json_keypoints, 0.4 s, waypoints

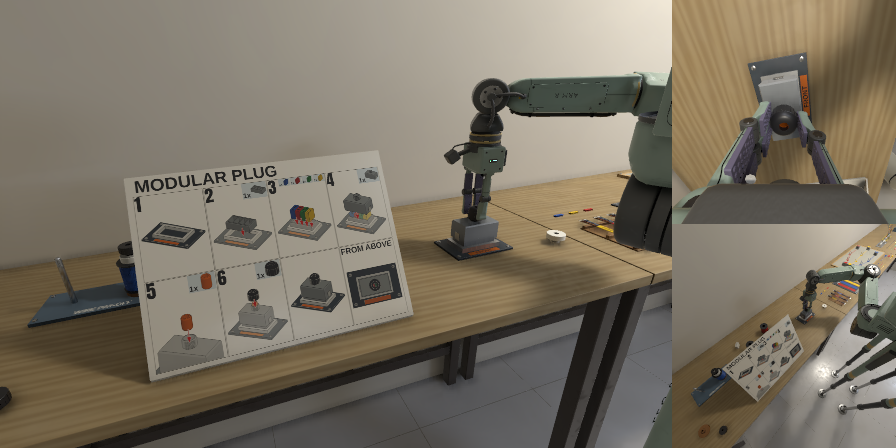R 615 -35 97, 0 0 -100, -98 18 0, 32. Base. Camera -14 495 390, 88 -26 -38, -30 -95 -5
{"arm": {"points": [615.4, -34.9, 216.9, 640.7, -39.3, 96.9, 589.7, -30.1, 97.0]}, "base": [0.0, 0.0, 0.000]}

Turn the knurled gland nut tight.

{"arm": {"points": [615.7, -34.7, 213.8, 625.6, -54.3, 93.7, 605.8, -14.4, 93.9]}, "base": [0.0, -0.1, 0.000]}
